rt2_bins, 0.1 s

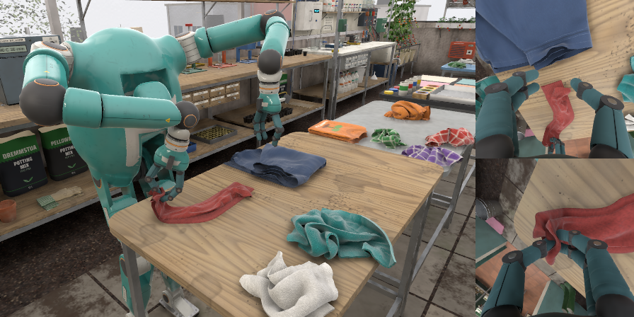R 365 -135 865, -23 -25 -94, 65 68 -34, 0, tips 0 -8 142, 12 9 144, -12 9 144. L 440 222 952, 0 0 -100, 97 -23 0, 49, tips 0 34 146, 12 -33 147, -12 -32 147. Base. Camera 1088 -558 1317, -65 65 -39, 71 71 -1

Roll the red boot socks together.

0 130 130 128 125 130 128 255 128 128 128 128 128 128 128 128 128 128 128 128 128 128 128 156 128 128 128 128 128 128 128 128 128 128 128 128
